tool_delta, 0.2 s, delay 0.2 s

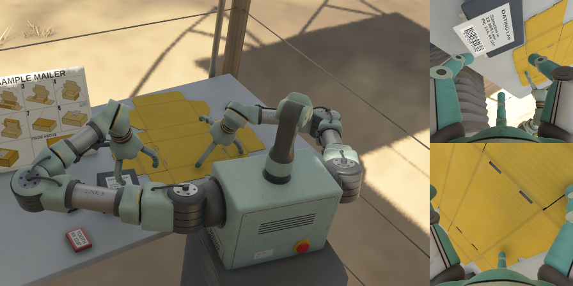R 144 1255 1574, -25 89 38, 47 45 -76, 142, tips 0 -106 130, 91 54 132, -91 54 132. L -103 1123 1281, 22 94 27, -52 -12 84, 104, tips 0 60 147, 53 -30 147, -52 -30 146. Base. Camera 1291, 8 62 78, 99 -12 0

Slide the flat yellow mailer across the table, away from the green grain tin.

R561409504507496538500t500510509i494494505m507493506 L441580539496496527479t500489500i491505500m509505500 B500500500
